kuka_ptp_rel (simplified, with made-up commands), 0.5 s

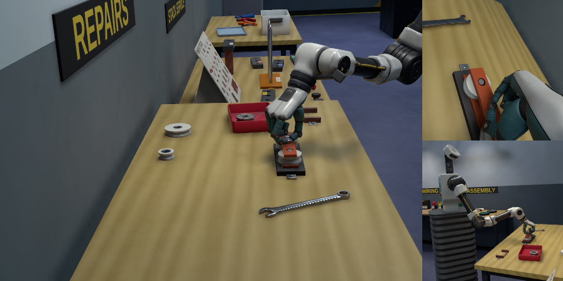R joints 16 18 90 15 -68 3, 527 -347 44, -1 0 -100, 100 -6 -1, 4, tips 17 32 106, 18 59 107, 7 43 71, -10 40 64, -21 39 57. Torso joints 441. Base. Camera 1541 541 534, -62 -71 -33, -75 66 -4

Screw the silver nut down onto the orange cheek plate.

PTP_REL {A1 -0.11, A2 -2.25, A3 -0.16, A4 -7.23, A5 -0.24, A6 8.09}
GRIP(0.0)
SET_thumb({thumb_x 1.5, thumb_y 8.2, thumb_z -5.2})
SET_index({index_x 2.0, index_y -6.9, index_z -5.1})
SET_middle({middle_x 0.1, middle_y 0.1, middle_z -5.4})
SET_ring({ring_x 0.1, ring_y -0.1, ring_z -4.2})
SET_little({little_x -0.1, little_y 0.1, little_z -2.5})
